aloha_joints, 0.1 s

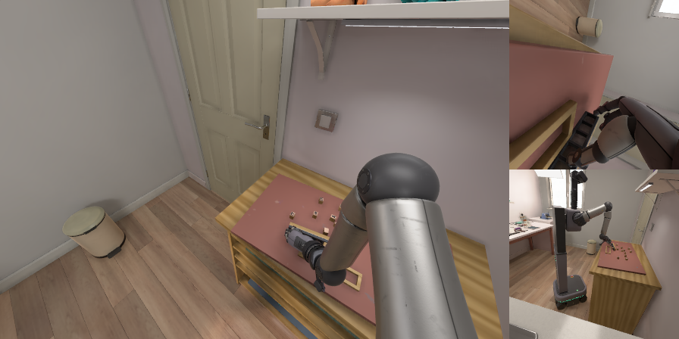R joints 124 8 -3 130 -23 66 -70, 474 -159 895, 71 -35 -61, 44 90 0, 48, tips 13 -2 105, 13 81 105, 6 37 62, -9 34 56. Torso joints 805. Base. Head 0 40. Camera 136 -1 1487, 76 0 -64, 0 -100 0
[2.157, 0.142, -0.048, 2.264, -0.410, 1.145, -1.227, 0.59, 0.013, -0.002, 0.105, 0.013, 0.081, 0.105, 0.006, 0.037, 0.062, -0.009, 0.034, 0.056, 0.805, 0.000, 0.000, 0.000, 0.000, 0.699]

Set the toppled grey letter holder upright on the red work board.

[2.128, 0.141, -0.045, 2.247, -0.407, 1.156, -1.230, 0.59, 0.013, -0.002, 0.105, 0.013, 0.080, 0.106, 0.006, 0.037, 0.062, -0.009, 0.034, 0.056, 0.805, 0.000, 0.000, 0.000, 0.001, 0.700]
